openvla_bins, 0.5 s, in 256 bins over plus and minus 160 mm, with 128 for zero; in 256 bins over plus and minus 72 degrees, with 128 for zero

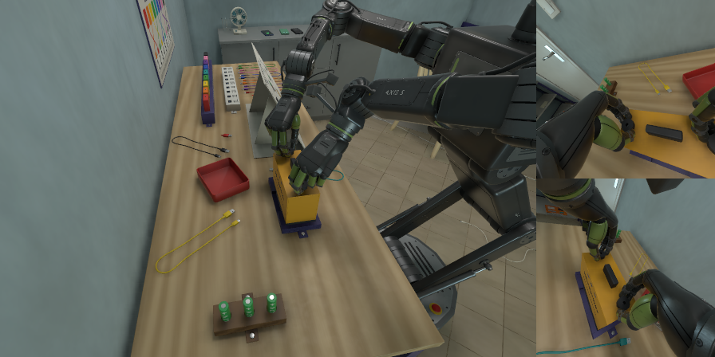R 58 -79 725, 15 81 57, -62 52 -58, 19, tips 14 30 124, 23 63 125, 6 64 125, -10 43 56, -22 42 51. L 82 10 623, -12 66 74, 69 -48 54, 18, tips 16 -31 124, 23 -64 125, 6 -64 125, -10 -43 56, -22 -42 51. Base. Camera 566, 0 -74 -67

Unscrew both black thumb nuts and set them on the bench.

128 128 128 128 128 128 9 128 128 128 128 128 128 128 128 128 128 128 128 128 128 128 128 127 129 128 108 109 11 126 140 133 129 122 130 129 122 130 128 128 128 128 128 128 128 128 128
